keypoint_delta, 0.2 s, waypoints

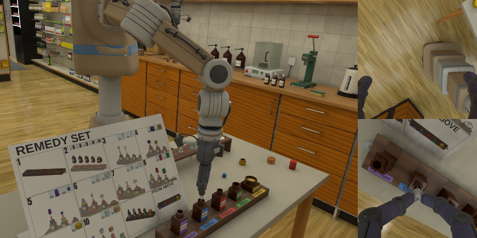R 92 424 672, -1 100 0, 28 0 96, 7, tips 0 -12 145, 0 12 146. L -20 129 1639, 0 100 0, 22 0 -97, 126, tips 0 75 146, 0 -74 147. Base. Camera 547, 2 33 94, 100 -6 0

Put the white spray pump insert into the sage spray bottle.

R500517501502500506498500493t500510496i500488496 L500500500
